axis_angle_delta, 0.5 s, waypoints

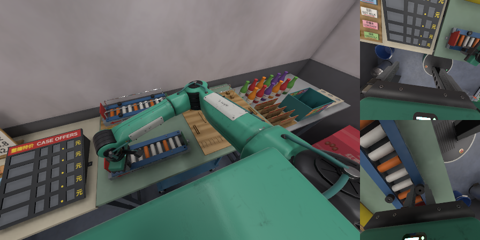R 400 124 912, 1 0 -100, -96 27 -1, 23. L 352 414 1173, 0 0 -100, 0 -100 0, 110. Base. Head -22 50. Camera 126 -26 1476, 59 -24 -77, -37 -93 0

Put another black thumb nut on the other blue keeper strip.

right position: -0.1 -0.1 -1.3; rotation: 0.73 -0.59 0.33 0.7; gripper: 1.5
left position: 0.0 0.0 0.0
base: 0.0 0.0 0.0
head: 0.1 0.0
